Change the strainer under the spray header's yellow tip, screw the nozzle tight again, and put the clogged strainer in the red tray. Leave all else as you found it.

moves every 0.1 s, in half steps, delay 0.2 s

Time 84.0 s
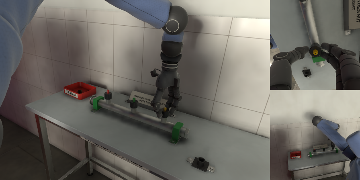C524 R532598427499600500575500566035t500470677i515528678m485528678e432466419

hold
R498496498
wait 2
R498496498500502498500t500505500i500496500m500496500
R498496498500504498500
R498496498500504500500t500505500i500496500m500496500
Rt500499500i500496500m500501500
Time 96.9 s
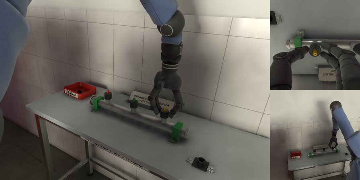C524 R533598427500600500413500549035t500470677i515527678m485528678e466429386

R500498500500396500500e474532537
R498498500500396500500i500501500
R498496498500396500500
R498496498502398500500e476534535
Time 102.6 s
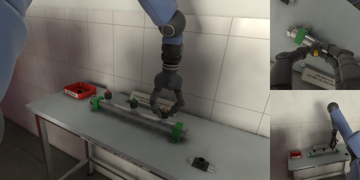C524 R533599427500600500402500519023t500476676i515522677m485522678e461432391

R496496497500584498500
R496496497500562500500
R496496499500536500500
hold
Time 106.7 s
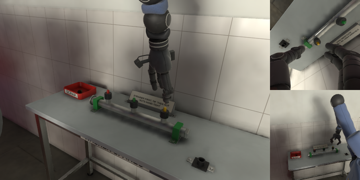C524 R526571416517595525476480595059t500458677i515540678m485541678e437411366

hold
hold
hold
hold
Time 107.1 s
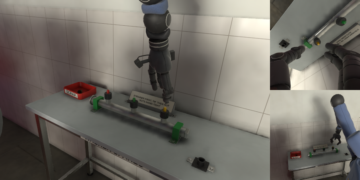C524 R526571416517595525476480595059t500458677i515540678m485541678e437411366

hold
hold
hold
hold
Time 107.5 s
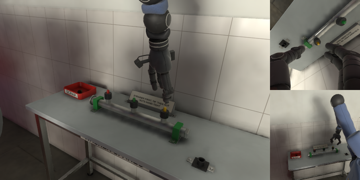C524 R526571416517595525476480595059t500458677i515540678m485541678e437411366

done
